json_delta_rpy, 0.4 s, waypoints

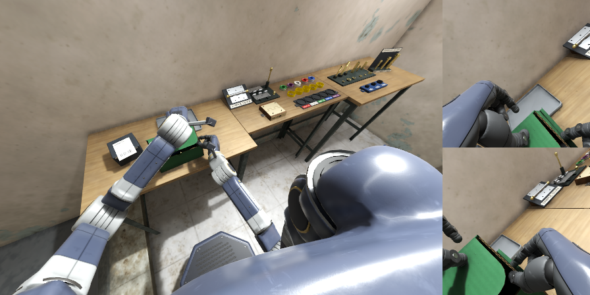R 538 -126 105, 79 53 -32, 56 -83 0, 0, tips 11 38 125, 16 56 126, 6 45 64, -10 42 57, -22 41 52. L 560 -89 195, 35 -7 -93, -91 19 -36, 18, tips 16 -25 124, 15 -72 125, 6 -44 75, -10 -40 66, -22 -39 60. Base. Camera 98 -32 624, 55 -26 -80, -43 -90 0

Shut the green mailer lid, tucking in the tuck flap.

{"right": {"position": {"x": 1.0, "y": -0.3, "z": 1.1}, "rotation": {"roll": 0.0, "pitch": 0.0, "yaw": 0.2}, "grip": 0.01, "thumb": {"thumb_x": 5.8, "thumb_y": 9.2, "thumb_z": -2.9}, "index": {"index_x": 2.1, "index_y": -10.5, "index_z": -3.3}, "middle": {"middle_x": 0.0, "middle_y": 0.1, "middle_z": 1.0}, "ring": {"ring_x": -1.0, "ring_y": 0.2, "ring_z": -1.1}, "little": {"little_x": 1.0, "little_y": 1.0, "little_z": -1.0}}, "left": {"position": {"x": 14.0, "y": 0.9, "z": -21.2}, "rotation": {"roll": 2.6, "pitch": 10.6, "yaw": 0.5}, "grip": 0.31, "thumb": {"thumb_x": -2.6, "thumb_y": 11.1, "thumb_z": 1.0}, "index": {"index_x": -0.8, "index_y": -0.6, "index_z": 0.5}, "middle": {"middle_x": -0.1, "middle_y": -0.4, "middle_z": -0.3}, "ring": {"ring_x": 0.0, "ring_y": 0.0, "ring_z": -0.2}, "little": {"little_x": 0.4, "little_y": 0.0, "little_z": -0.7}}, "base": {"forward": 0.1, "left": -0.1, "turn_left": 0.0}}
